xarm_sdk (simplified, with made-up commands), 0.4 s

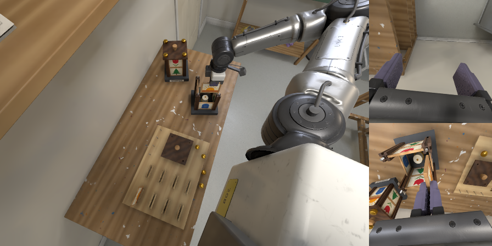R 262 -489 300, -1 -1 -100, -45 89 0, 4. L 279 518 287, 0 0 -100, 0 100 0, 94. Base. Head -62 68. Camera 186 -50 862, 17 -33 -93, -89 -46 0
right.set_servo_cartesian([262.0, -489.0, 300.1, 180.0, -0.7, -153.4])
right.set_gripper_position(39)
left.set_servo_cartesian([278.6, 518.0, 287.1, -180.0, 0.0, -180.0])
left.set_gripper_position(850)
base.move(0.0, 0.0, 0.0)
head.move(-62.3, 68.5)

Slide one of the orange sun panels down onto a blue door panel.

right.set_servo_cartesian([265.0, -487.2, 275.8, 180.5, -4.2, -153.6])
right.set_gripper_position(3)
left.set_servo_cartesian([279.0, 518.4, 287.3, -180.0, 0.0, -180.0])
base.move(-0.1, -0.1, 0.0)
